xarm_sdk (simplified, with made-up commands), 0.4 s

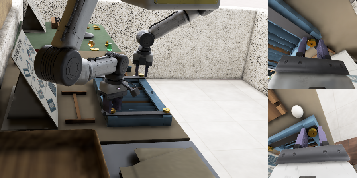R 400 -199 863, 0 0 -100, -59 -81 0, 33. L 84 143 869, 1 0 -100, -15 99 0, 33. Base. Camera -954 761 1412, 77 -53 -36, -53 -84 9
right.set_servo_cartesian([400.0, -198.5, 863.5, -180.0, 0.1, -36.4])
right.set_gripper_position(298)
left.set_servo_cartesian([83.7, 142.6, 868.9, -179.9, 0.4, -171.3])
left.set_gripper_position(297)
base.move(0.0, 0.0, 0.0)

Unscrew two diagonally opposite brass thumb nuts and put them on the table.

right.set_servo_cartesian([400.3, -198.1, 863.1, -180.0, 0.1, -90.4])
right.set_gripper_position(303)
left.set_servo_cartesian([84.1, 141.9, 868.9, -180.2, 0.1, -225.3])
